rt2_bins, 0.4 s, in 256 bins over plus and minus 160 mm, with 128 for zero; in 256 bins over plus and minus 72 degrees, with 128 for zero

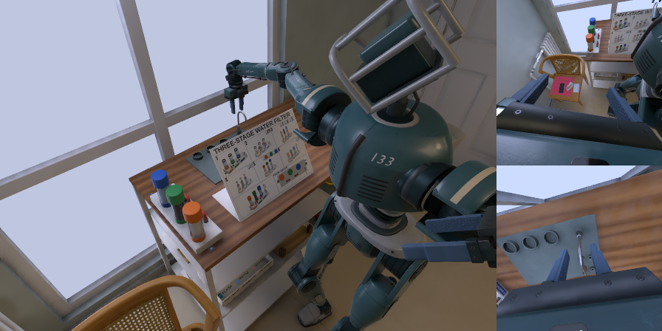R 35 -808 166, 1 -1 -100, -98 -19 -1, 40. L 261 248 515, 42 -68 -60, -90 -22 -38, 110. Base. Camera 602 356 882, -36 -68 -64, -87 50 -4

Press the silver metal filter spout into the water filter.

0 128 129 92 128 128 127 163 128 128 128 128 128 128 0 128 128 128
